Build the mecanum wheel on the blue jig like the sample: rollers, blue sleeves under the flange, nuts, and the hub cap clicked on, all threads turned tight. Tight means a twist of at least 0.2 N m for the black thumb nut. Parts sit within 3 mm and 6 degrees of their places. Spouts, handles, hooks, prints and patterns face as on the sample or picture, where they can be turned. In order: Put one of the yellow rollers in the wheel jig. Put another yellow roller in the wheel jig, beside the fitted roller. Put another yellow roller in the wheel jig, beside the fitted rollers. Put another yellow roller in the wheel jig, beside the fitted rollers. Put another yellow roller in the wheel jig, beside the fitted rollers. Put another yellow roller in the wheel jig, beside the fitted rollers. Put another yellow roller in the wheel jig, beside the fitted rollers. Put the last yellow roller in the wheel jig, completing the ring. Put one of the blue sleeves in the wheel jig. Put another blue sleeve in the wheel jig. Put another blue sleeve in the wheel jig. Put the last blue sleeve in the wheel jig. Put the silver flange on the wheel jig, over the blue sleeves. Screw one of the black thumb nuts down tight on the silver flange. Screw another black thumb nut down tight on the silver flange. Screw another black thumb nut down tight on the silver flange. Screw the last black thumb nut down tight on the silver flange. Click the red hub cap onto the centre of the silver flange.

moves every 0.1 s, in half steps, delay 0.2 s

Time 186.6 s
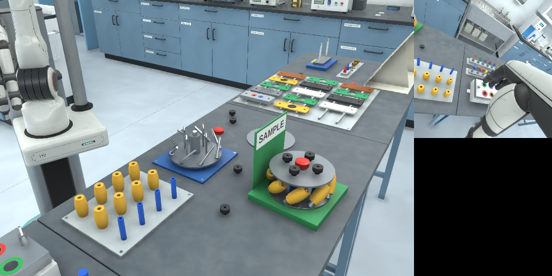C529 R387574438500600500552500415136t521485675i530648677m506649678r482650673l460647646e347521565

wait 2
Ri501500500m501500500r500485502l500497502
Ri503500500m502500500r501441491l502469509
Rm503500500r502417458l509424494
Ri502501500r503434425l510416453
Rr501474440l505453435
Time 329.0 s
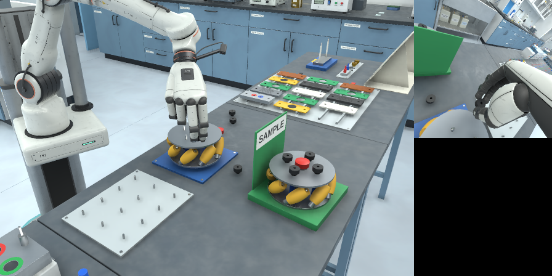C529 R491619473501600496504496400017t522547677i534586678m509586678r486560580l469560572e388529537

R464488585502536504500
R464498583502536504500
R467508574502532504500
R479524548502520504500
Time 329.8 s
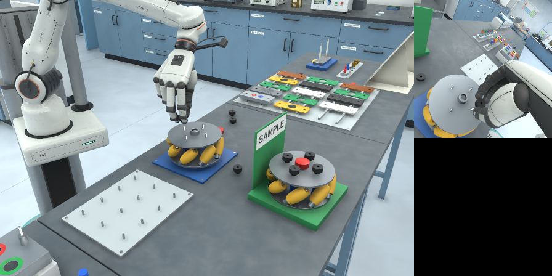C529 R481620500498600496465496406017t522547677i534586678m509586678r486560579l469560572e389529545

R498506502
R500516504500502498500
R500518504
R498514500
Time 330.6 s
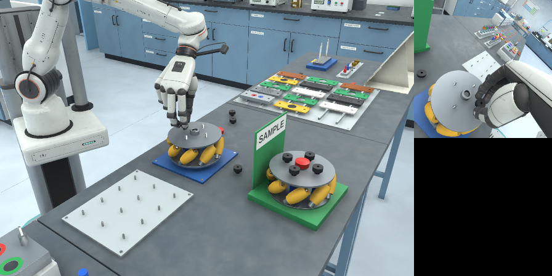C529 R481624501499600497464497407017t522547677i534586678m509586678r486560579l469560572e390530545

R498504500500506500500
R498508500500512500500
R498508500500518500500
R498502500500522500500
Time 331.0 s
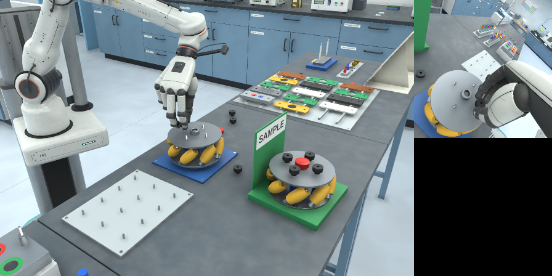C529 R481625501498600497461497408017t522547677i534586678m509586678r486560579l469560572e391530545

R498500500500526500500
R498500500502532500500
R498500500502534500500
R498500500500534500500
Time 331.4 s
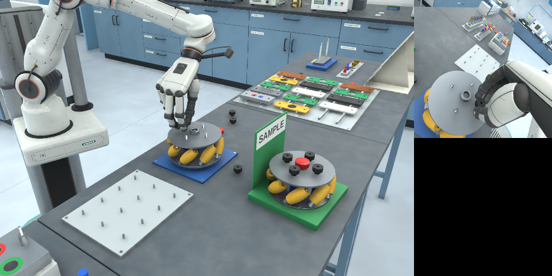C529 R481626501498600497445496416017t522548677i534586678m509586678r486560579l469560572e396533544

R498500500500534500500
R498500500500534500500
R498500500500532500500
R498500500500530500500
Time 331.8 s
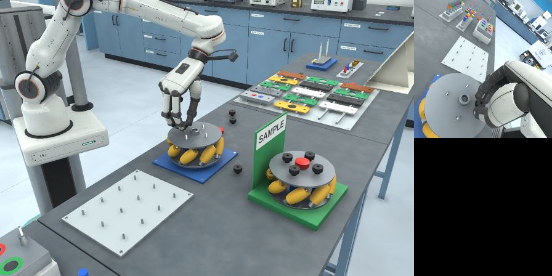C529 R481626501498600497426497433017t522548677i534586678m509586678r486560579l469560572e403538542

R498498500502524502500
R498498500502516502500
hold
R496498502500502498500
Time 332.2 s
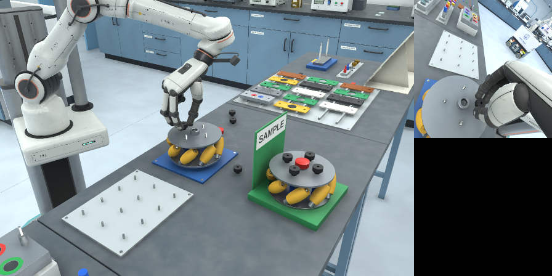C529 R481626500497600498414496450017t522548677i534586678m509586678r486560579l469560572e408543540

hold
R498500502500500500500
hold
hold
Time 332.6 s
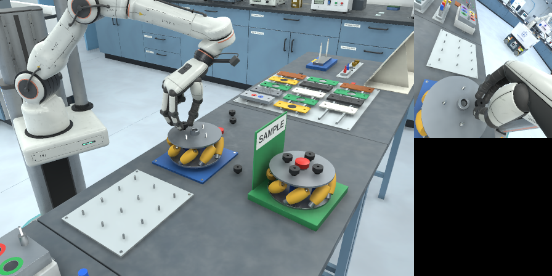C529 R481626501497600498413497452017t522548677i534586678m509586678r486560579l469560572e409543539

R496498500t501512497i499494499m499494498r500501500
Rt500504499i500498499m500498499
R494498500t500499500i500501500m500501500r500499500
R490496501498500502500t500499500m500501500r500499500
R488494499498500504500t500499500i500502500m500502500
R486494497498500504500t500500499i500503500m500503500
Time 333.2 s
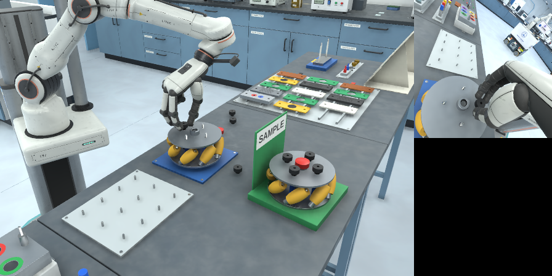C529 R481626501497600498413496451020t522545677i534587678m509587678r486560580l469560572e409543539

R482494495498500504500t499497499i500506500m500506500r500500502l500499502
R480492495498500504500t498493499i500510500m500510500r500497504l500500504
R480490495496500506500t498490498i500513500m500514500r500498508l501497506
R484490495496500506500t498491498i500510500r500499506l500498504
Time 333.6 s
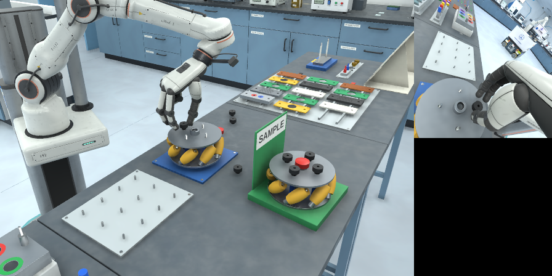C529 R478625500494600497413493451035t523535678i534592678m509592678r486559581l469559574e408543539

R495494484498498504500r500500504l501498506
R504496472500496502500r500500503l501499506
R502496466500496500500t501502500r500500503l501499504
R492496468500496498500t502505500r500500503l500500502
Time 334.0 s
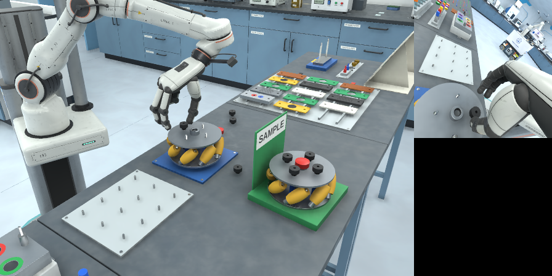C529 R476624497490599495414489451060t519523676i534604678m509604678r486557589l469556581e408542539

R480498475500496498500t503507500r499500503l500500501
R473500484498496500500t502509500
R468502498498496500500t499512500r500500502
R469502510500494500500t496512499
